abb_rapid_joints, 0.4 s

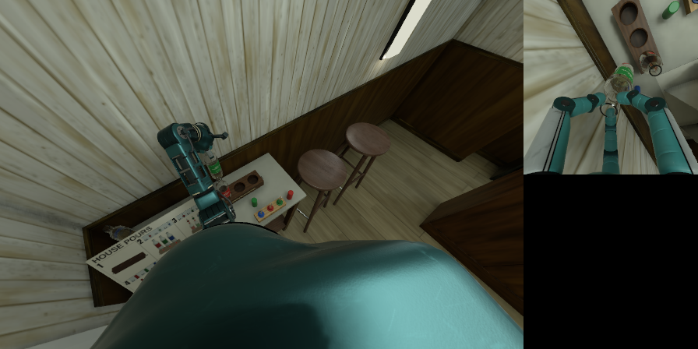R joints -7 33 98 -37 -90 -134, 615 -15 1137, 25 -6 -97, -61 76 -21, 21, tips 0 -18 151, 16 10 152, -17 10 152. Torso joints 835. Base. Camera 93 -28 1715, 47 -22 -85, -41 -91 0
MoveAbsJ [-7.2,32.9,97.7,-37.5,-90.2,-133.6], vmax, fine, tool0;
g_MoveTo 20.8;
Set_thumb [0.0,-17.8,151.3];
Set_index [16.5,9.5,151.7];
Set_middle [-16.7,9.6,152.0];
Set_torso [835.4];
Set_base [0.0,0.0,0.0];

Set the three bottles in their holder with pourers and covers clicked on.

MoveAbsJ [0.2,27.4,98.0,-38.4,-87.0,-129.4], vmax, fine, tool0;
g_MoveTo 6.0;
Set_thumb [0.0,1.9,140.6];
Set_index [-9.5,-3.5,134.7];
Set_middle [10.2,-6.3,133.1];
